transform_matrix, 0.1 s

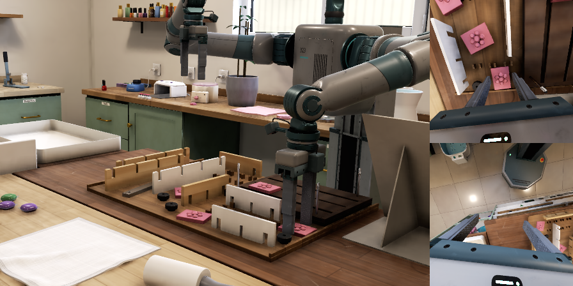R 468 -231 274, 0 0 -100, 0 100 0, 128. L 596 579 28, 0 0 -100, -92 -39 0, 62. Base. Camera 1249 1432 425, -46 -87 -21, -89 46 3
right matrix: -1.000 0.000 -0.002 0.468 0.000 1.000 -0.001 -0.231 0.002 -0.001 -1.000 0.274; gripper: 0.128
left matrix: 0.392 -0.920 -0.001 0.596 -0.920 -0.392 0.003 0.579 -0.004 0.000 -1.000 0.028; gripper: 0.062
base: 0.000 0.000 0.000

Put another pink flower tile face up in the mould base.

right matrix: -1.000 0.000 -0.001 0.468 0.000 1.000 0.000 -0.231 0.001 0.000 -1.000 0.274
left matrix: 0.392 -0.920 0.000 0.596 -0.920 -0.392 0.004 0.579 -0.003 -0.002 -1.000 0.024
